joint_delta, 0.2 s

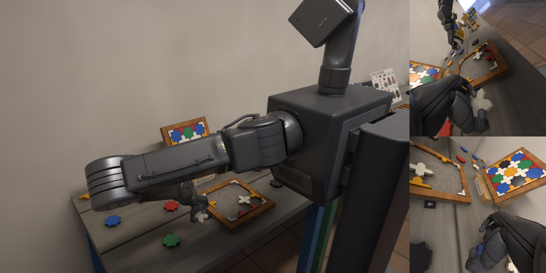R joints 71 65 -106 109 65 -31 8, 442 -233 51, -8 -6 -100, 70 71 -10, 22, tips 13 16 91, 13 64 91, 5 36 62, -8 33 56, -18 33 50. L joints 72 70 -117 125 62 -25 -9, 330 185 49, -1 2 -100, -33 94 3, 16, tips 14 -20 91, 14 -58 92, 5 -38 53, -8 -36 48, -18 -35 43. Torso joints 802. Base. Camera -278 620 695, 73 -55 -41, -60 -80 0

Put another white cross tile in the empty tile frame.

R513520503386742529226501t500500500i500500500m500500500r500500500l500500499 L346404646546177367896485t500495498i501507497m500500500r500500500l500500500 B500500500
